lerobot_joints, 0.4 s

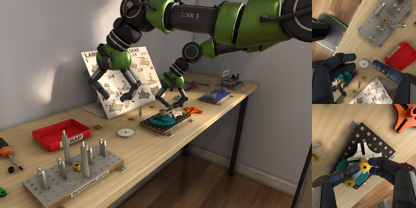R joints -26 -6 82 16 -38 156, 425 -30 858, 0 0 -100, -75 -66 0, 17, tips 0 -17 128, 12 16 129, -12 17 130. L joints 7 -18 114 -17 -59 -153, 404 290 981, 0 0 -100, 87 50 0, 33, tips 0 26 130, 12 -24 131, -12 -24 131. Torso joints 835. Base. Camera -19 660 1177, 57 -75 -35, -79 -61 2
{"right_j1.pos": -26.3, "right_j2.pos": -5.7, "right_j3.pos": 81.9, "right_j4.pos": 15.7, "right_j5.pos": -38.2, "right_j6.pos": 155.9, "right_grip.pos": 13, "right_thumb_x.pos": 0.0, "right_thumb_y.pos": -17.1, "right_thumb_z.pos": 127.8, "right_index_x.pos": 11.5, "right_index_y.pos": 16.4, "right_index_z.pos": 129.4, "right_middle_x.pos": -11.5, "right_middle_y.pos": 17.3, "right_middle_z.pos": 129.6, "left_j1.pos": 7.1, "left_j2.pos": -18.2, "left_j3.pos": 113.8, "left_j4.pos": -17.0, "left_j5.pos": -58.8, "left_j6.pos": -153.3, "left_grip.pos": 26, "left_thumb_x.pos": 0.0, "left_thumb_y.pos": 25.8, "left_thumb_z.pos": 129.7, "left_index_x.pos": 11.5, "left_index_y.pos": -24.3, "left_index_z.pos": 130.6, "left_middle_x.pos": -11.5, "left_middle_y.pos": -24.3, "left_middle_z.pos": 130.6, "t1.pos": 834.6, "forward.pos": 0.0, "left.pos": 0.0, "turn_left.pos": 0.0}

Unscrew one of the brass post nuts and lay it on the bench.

{"right_j1.pos": -21.2, "right_j2.pos": -2.8, "right_j3.pos": 78.8, "right_j4.pos": 37.2, "right_j5.pos": -54.1, "right_j6.pos": 113.8, "right_grip.pos": 1, "right_thumb_x.pos": 0.0, "right_thumb_y.pos": -10.3, "right_thumb_z.pos": 124.6, "right_index_x.pos": 11.5, "right_index_y.pos": 12.0, "right_index_z.pos": 127.5, "right_middle_x.pos": -11.5, "right_middle_y.pos": 11.3, "right_middle_z.pos": 127.5, "left_j1.pos": 7.1, "left_j2.pos": -18.2, "left_j3.pos": 113.8, "left_j4.pos": -17.1, "left_j5.pos": -58.9, "left_j6.pos": -153.2, "left_grip.pos": 26, "left_thumb_x.pos": 0.0, "left_thumb_y.pos": 26.0, "left_thumb_z.pos": 129.8, "left_index_x.pos": 11.5, "left_index_y.pos": -24.6, "left_index_z.pos": 130.8, "left_middle_x.pos": -11.5, "left_middle_y.pos": -24.6, "left_middle_z.pos": 130.8, "t1.pos": 834.6, "forward.pos": -0.1, "left.pos": -0.1, "turn_left.pos": 0.0}
